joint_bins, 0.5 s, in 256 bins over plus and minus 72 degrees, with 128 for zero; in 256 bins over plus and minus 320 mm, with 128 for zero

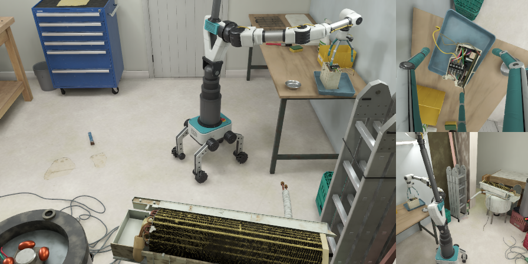R joints 112 56 -97 44 -88 99 33, 646 -550 200, 0 0 -100, -71 71 0, 171, tips 0 -96 199, 79 45 200, -77 44 200. Torso joints 253. Base. Camera -1342 -1853 1210, 45 67 -59, 83 -56 0

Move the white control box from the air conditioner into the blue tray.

130 127 128 126 127 131 127 247 128 130 128 128 128 128 128 128 128 128 128 128 128
